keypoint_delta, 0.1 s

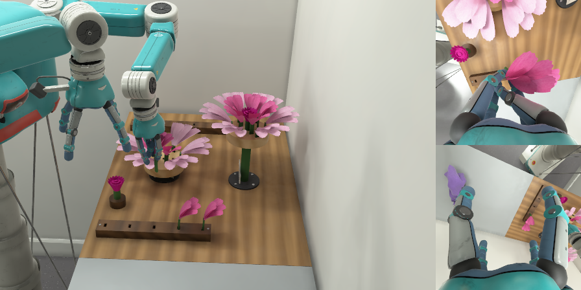R -213 499 838, 0 100 0, 43 0 90, 126, tips 0 -73 123, 72 0 123, 0 72 123, -72 0 123. L -138 739 1164, 15 98 11, 78 -19 60, 0, tips 0 -22 112, 9 0 127, 0 -27 132, -9 0 127. Base. Camera 946, 2 52 85, 100 -4 0

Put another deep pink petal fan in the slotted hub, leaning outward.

R500500500500500501500500501t500500500i500500500m500500500r500500500 L507492548474500520488500509t500497497i487500494m500509499r512500494 B500500500
